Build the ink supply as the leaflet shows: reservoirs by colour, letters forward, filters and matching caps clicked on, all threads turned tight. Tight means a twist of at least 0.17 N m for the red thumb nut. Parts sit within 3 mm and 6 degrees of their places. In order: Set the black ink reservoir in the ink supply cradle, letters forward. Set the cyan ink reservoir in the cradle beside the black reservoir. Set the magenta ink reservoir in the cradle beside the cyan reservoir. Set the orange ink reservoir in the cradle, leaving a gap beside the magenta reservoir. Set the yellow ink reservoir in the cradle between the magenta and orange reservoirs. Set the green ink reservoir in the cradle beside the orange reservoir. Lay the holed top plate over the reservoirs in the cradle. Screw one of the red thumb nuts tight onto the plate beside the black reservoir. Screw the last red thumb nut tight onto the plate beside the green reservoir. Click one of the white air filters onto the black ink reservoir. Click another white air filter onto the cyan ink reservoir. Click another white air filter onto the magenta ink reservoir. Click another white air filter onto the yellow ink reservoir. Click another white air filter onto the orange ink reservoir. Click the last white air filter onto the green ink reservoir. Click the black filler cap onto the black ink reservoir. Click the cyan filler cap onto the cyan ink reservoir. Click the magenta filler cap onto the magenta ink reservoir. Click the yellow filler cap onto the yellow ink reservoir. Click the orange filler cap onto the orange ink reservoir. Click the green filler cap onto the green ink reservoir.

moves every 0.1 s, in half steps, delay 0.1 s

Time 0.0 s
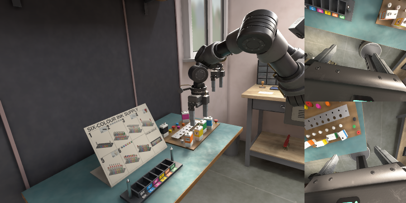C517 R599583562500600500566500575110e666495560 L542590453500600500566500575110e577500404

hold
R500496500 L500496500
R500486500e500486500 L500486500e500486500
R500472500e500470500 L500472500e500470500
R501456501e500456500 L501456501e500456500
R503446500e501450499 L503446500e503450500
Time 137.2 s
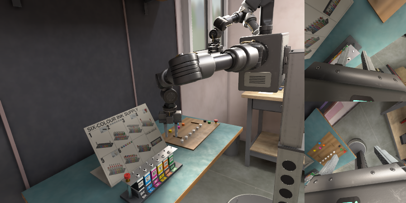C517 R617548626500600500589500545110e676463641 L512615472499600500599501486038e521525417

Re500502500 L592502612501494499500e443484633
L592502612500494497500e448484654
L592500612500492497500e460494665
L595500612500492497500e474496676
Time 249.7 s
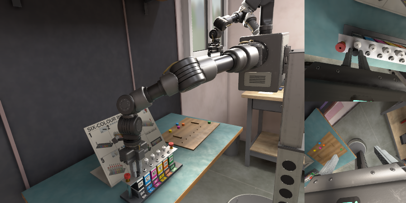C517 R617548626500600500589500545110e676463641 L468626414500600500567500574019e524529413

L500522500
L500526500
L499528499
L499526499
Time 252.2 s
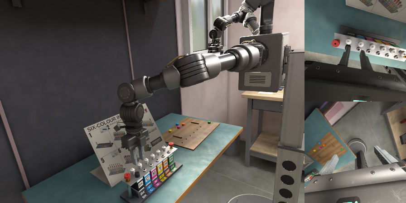C517 R617548626500600500589500545110e676463641 L471615423500600500567500574030e527525409

L548500630
L548500633
L551500636
L551500636
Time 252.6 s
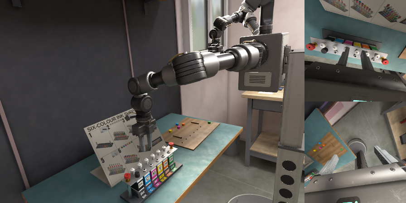C517 R617548626500600500589500545110e676463641 L480614446499600500567501574035e525523412

L549500637
Re500500500 L549500637e457494580
L549500640e456494590
L551500639e458494597
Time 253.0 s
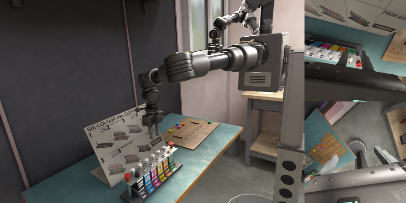C517 R617548626500600500589500545110e676463641 L489614472499600500567501574035e517523424

L551500639e462498607
L549500637
L551500639e473490625
L549500637e480484632
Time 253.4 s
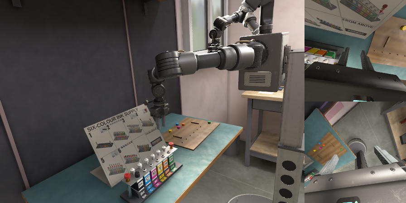C517 R617548626500600500589500545110e676462641 L498614496499600500567501574035e510522444

L548498636
L549498637
L551500639
L551500639e515502635
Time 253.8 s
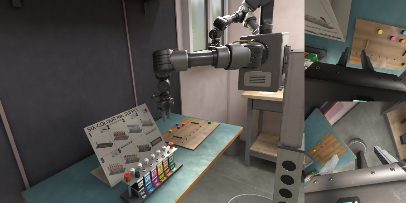C517 R617548626500600500589500545110e676462641 L509614525500600500567501574035e507521470

L549502637
L549506637
L548518633
L548534630
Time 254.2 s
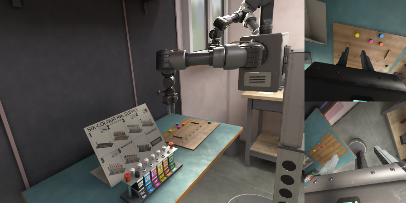C517 R617548626500600500589500545110e676463641 L519615552500600500567501574035e512522497

L543560615
L537582598e565558603
L525596567e557568573
L513594542
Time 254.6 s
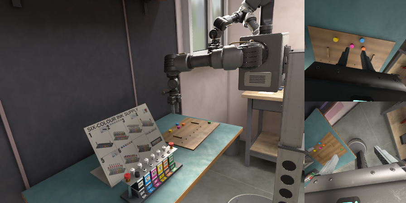C517 R617548626500600500589500545110e676463641 L527623573500600499567500574035e524531520

L503578517
L499556504
L499530499
hold
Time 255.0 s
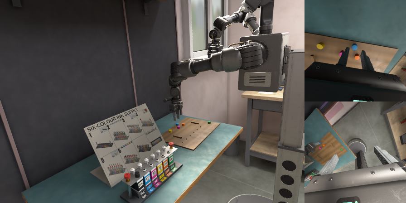C517 R617548626500600500589500545110e676463641 L529640581500600500567500574035e532542527

hold
hold
L499500499
hold
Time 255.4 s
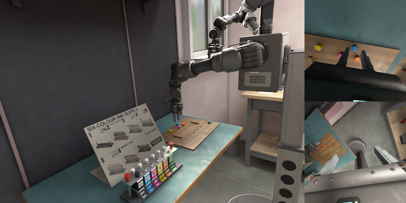C517 R617548626500600500589500545110e676463641 L530642580500600500567500574035e532543527

L497500497
hold
hold
hold
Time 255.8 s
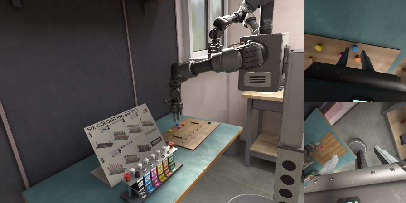C517 R617548626500600500589500545110e676463641 L529642580500600500567500574035e532543527

L501516499
L503530497
L503538497
L500530500500500500496
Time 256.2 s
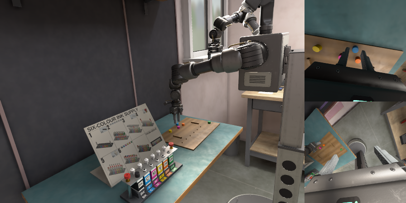C517 R617548626500600500589500545110e676463641 L530645580500600500567500574035e533545527

L499520499
L499508499500500500477
L500500500
hold
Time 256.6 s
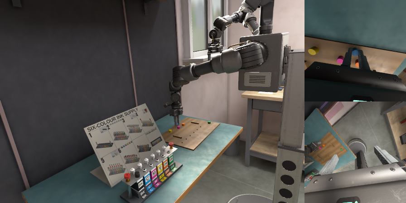C517 R617548626500600500589500545110e676463641 L529649580500600500567500574019e534548528

hold
L500496500
L500476500
L500450497
L495418490
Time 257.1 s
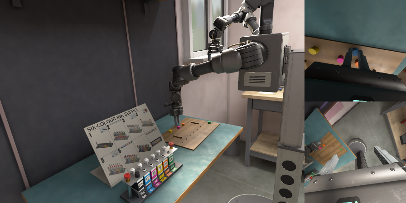C517 R617548626500600500589500545110e676463641 L529647580500600500567500574018e534547527

L494396480e458426469
L488386461e449418452
L480388440e444420437
L469402413e439426413
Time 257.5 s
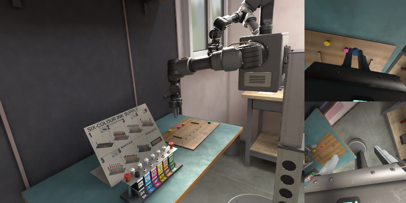C517 R617548626500600500589500545110e676463641 L528629577499600500567500574018e526535521

L461422392e442426396
L457450374e444444379
L456472365e454464374
L455488364e462484371
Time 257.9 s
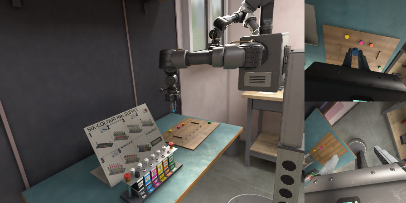C517 R617548626500600500589500545110e676463641 L522614561499600500567500574018e514521502

L454496363e471490368
L455500364e479494365
L452500364e489496366
L452500364e499496370
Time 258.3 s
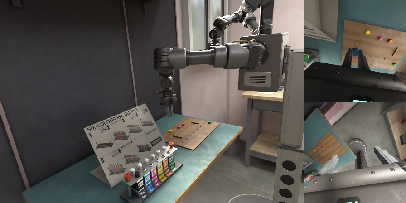C517 R617548626500600500589500545110e676463641 L512612532500600500567500574018e508519476

L455502364
L455500367
L454500366
L454500366
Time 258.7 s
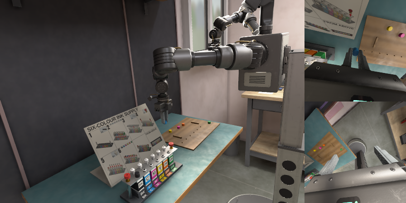C517 R617548626500600500589500545110e676463641 L504612509500600500567500574018e509519451

L454500366e535500393
L454498366
L454498366
L455500364
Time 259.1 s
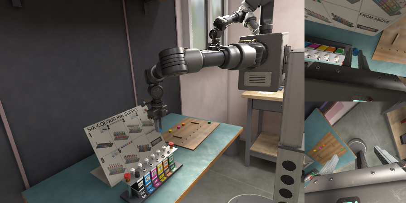C517 R617548626500600500589500545110e676462641 L494612480500600500567500574018e515519429

L454500366
L454500368
L455502370
L457504374
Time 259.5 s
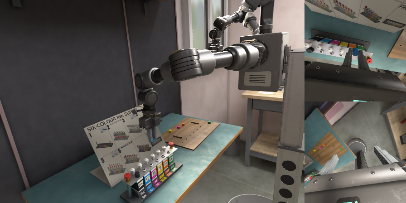C517 R617548626500600500589500545110e676462641 L486612457500600500567500574018e523521413

L458508381
L463512396
L471516417
L479522444
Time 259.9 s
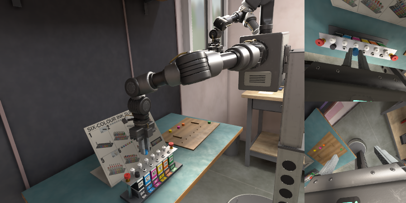C517 R617548626500600500589500545110e676462641 L477613431500600500567500574018e528523407

L486524468
L495518487
hold
hold
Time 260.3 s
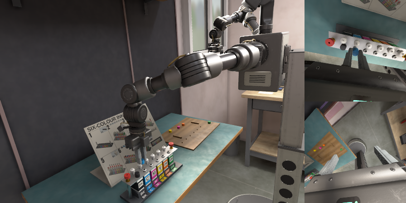C517 R617548626500600500589500545110e676462641 L473618423500600500567500574018e527524408

hold
hold
hold
hold
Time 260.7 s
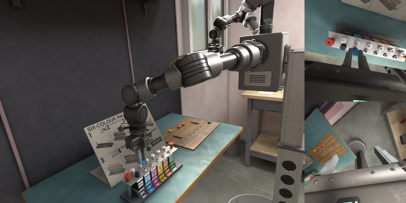C517 R617548626500600500589500545110e676462641 L474618423500600500567500574018e528524408

L501498501
hold
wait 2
L507514496
L511526491
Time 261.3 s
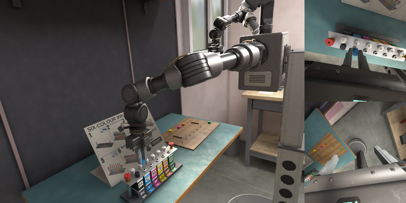C517 R617548626500600500589500545110e676462641 L474617423500600500567500574018e528524407

L511530491
L504526496
L501524499
L500524500
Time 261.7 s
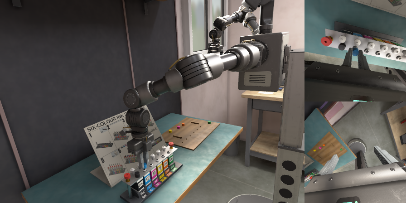C517 R617548626500600500589500545110e676462641 L475622422500600500567500574018e528526407

hold
L500506500
hold
hold
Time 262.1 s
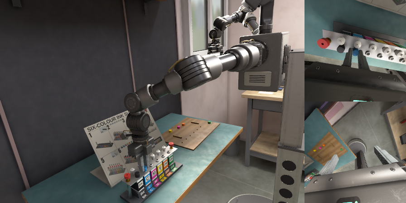C517 R617548626500600500589500545110e676462641 L475626422500600500567500574018e527527408

L501508501
L501516501
L501522501
L500528500
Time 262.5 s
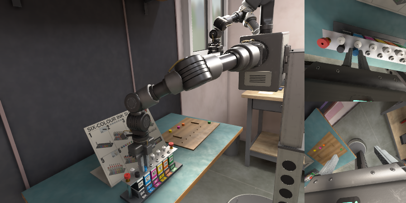C517 R617548626500600500589500545110e676462641 L475626422499600500567501574018e527527408

hold
hold
L499518499
L500510497
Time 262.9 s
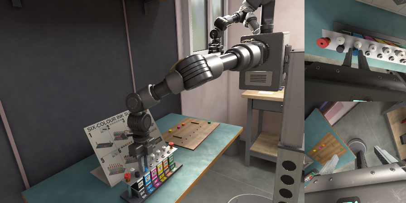C517 R618548627500600500589500545110e676462641 L475626422499600500567501575018e527527408

L500502497
L500496500
L500496500
hold
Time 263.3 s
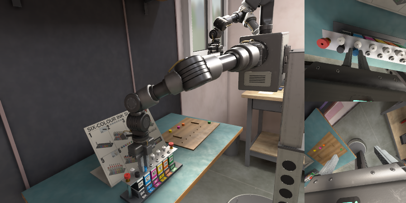C517 R617548626500600500589500545110e676462641 L475626422500600500567500574018e528527408

hold
hold
hold
L501498501500500500512
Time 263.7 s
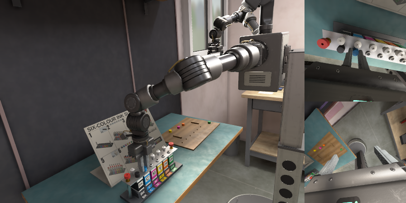C517 R617548626500600500589500545110e676462641 L475626421500600500567500574018e527527408

hold
hold
L501494499
L500476500
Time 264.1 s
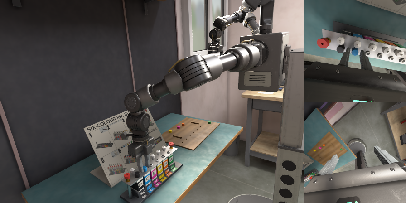C517 R617548626500600500589500545110e676462641 L475626422500600500567500574030e528527408

L500458503
L505450515500502500500
L512454534500502500503
L526466566
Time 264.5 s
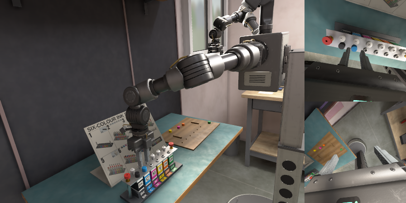C517 R617548626500600500589500545110e676462641 L476618423500600500567500574030e529525406

Re501500499 L537478595500504500504e493486507
L542490616
L545496625501506499500
L548500630500506497500
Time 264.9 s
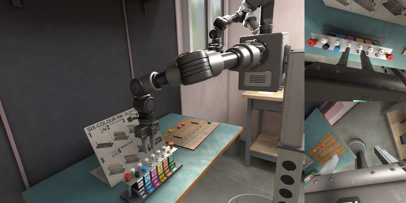C517 R617548626500600500589500545110e676462641 L483614441499600500569501572034e528523407

L551500633500506497500
L551500636500506500500e455488568
L552500637501508499500
L552498640501508499500
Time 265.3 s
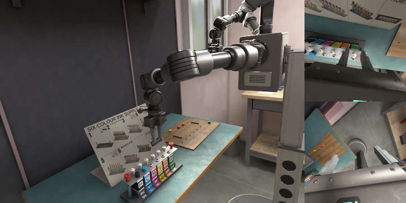C517 R617548626500600500589500545110e676462641 L492614467500600499572501570034e521522417

L552500640501508499500
L552500640500508500500e457496613
L551500639500508500500e461490623
L551498636501508499500
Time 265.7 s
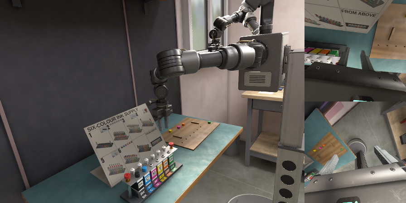C517 R617548626500600500589500545110e676462641 L503614494500600499576501566034e512521437

L551498636501508499500
L552502637501508499500
L551500639501506501500
L552500640501506501500e507500644
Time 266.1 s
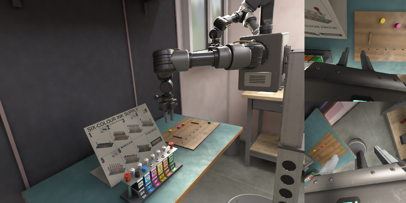C517 R617548626500600500589500545110e676462641 L513614520500600500579500562034e508520462

L552504637500506500500
L551516636500508500500
L549534632500508500500
L544558619
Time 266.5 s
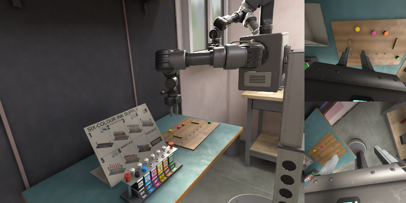C517 R617548626500600500589500545110e676462641 L523616546500600499581500558034e510522490

L538582602501506499500e546560606
L526596571e542562581
L514596543501504501500
L505578518
